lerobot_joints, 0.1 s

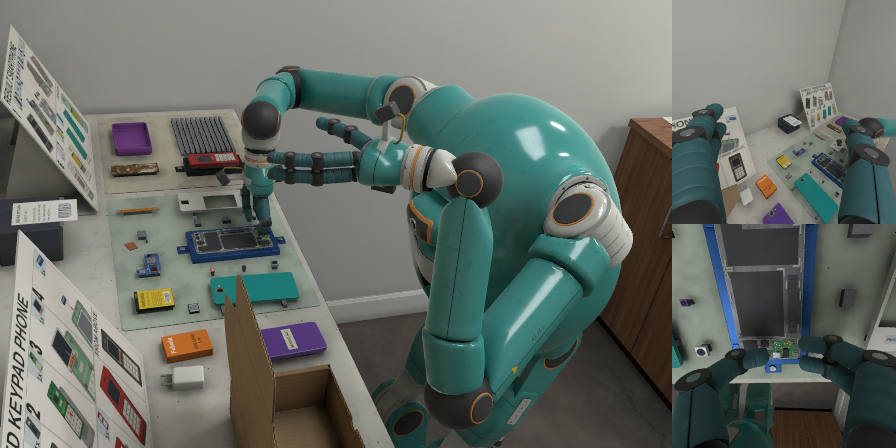R joints 46 76 -22 131 84 -100 157, 363 -293 31, 0 1 -100, -15 -99 -1, 29, tips 0 -23 129, 12 22 130, -12 23 131. L joints 71 29 9 136 -121 87 -71, 460 61 402, 63 -78 -7, -78 -63 1, 126, tips 0 75 145, 12 -74 147, -12 -74 147. Torso joints 436. Base. Camera 876 842 846, -44 -72 -54, -88 47 10
{"right_j1.pos": 46.2, "right_j2.pos": 76.4, "right_j3.pos": -22.2, "right_j4.pos": 130.6, "right_j5.pos": 84.0, "right_j6.pos": -100.1, "right_j7.pos": 157.4, "right_grip.pos": 23, "right_thumb_x.pos": 0.0, "right_thumb_y.pos": -23.4, "right_thumb_z.pos": 129.1, "right_index_x.pos": 11.5, "right_index_y.pos": 22.0, "right_index_z.pos": 130.4, "right_middle_x.pos": -11.5, "right_middle_y.pos": 22.8, "right_middle_z.pos": 130.7, "left_j1.pos": 70.5, "left_j2.pos": 28.7, "left_j3.pos": 9.2, "left_j4.pos": 136.4, "left_j5.pos": -121.0, "left_j6.pos": 86.6, "left_j7.pos": -71.1, "left_grip.pos": 100, "left_thumb_x.pos": 0.0, "left_thumb_y.pos": 75.2, "left_thumb_z.pos": 145.4, "left_index_x.pos": 11.5, "left_index_y.pos": -74.1, "left_index_z.pos": 146.5, "left_middle_x.pos": -11.5, "left_middle_y.pos": -74.1, "left_middle_z.pos": 146.5, "t1.pos": 436.5, "forward.pos": 0.0, "left.pos": 0.0, "turn_left.pos": 0.0}

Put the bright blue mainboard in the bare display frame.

{"right_j1.pos": 46.7, "right_j2.pos": 76.6, "right_j3.pos": -21.9, "right_j4.pos": 130.6, "right_j5.pos": 84.7, "right_j6.pos": -100.5, "right_j7.pos": 157.6, "right_grip.pos": 23, "right_thumb_x.pos": 0.0, "right_thumb_y.pos": -23.6, "right_thumb_z.pos": 129.1, "right_index_x.pos": 11.5, "right_index_y.pos": 21.7, "right_index_z.pos": 130.0, "right_middle_x.pos": -11.5, "right_middle_y.pos": 22.4, "right_middle_z.pos": 130.6, "left_j1.pos": 70.5, "left_j2.pos": 28.7, "left_j3.pos": 9.2, "left_j4.pos": 136.4, "left_j5.pos": -121.0, "left_j6.pos": 86.6, "left_j7.pos": -71.1, "left_grip.pos": 100, "left_thumb_x.pos": 0.0, "left_thumb_y.pos": 75.2, "left_thumb_z.pos": 145.4, "left_index_x.pos": 11.5, "left_index_y.pos": -74.1, "left_index_z.pos": 146.5, "left_middle_x.pos": -11.5, "left_middle_y.pos": -74.1, "left_middle_z.pos": 146.5, "t1.pos": 436.5, "forward.pos": 0.0, "left.pos": 0.0, "turn_left.pos": 0.0}
